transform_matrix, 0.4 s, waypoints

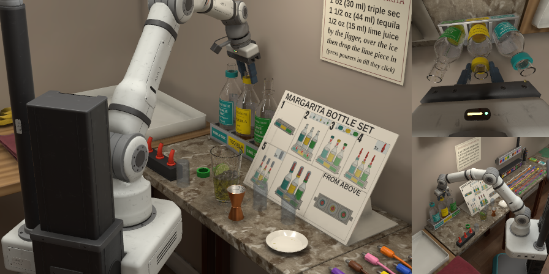R 722 -135 251, 24 -17 -95, 60 80 1, 39. Base. Camera -1195 -640 865, 88 30 -38, 32 -95 0
matrix: -0.762 0.600 0.242 0.722 0.575 0.800 -0.171 -0.135 -0.297 0.009 -0.955 0.251; gripper: 0.039
base: 0.000 0.000 0.000

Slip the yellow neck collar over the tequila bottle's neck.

matrix: -0.762 0.600 0.243 0.723 0.576 0.800 -0.171 -0.135 -0.297 0.009 -0.955 0.247; gripper: 0.034
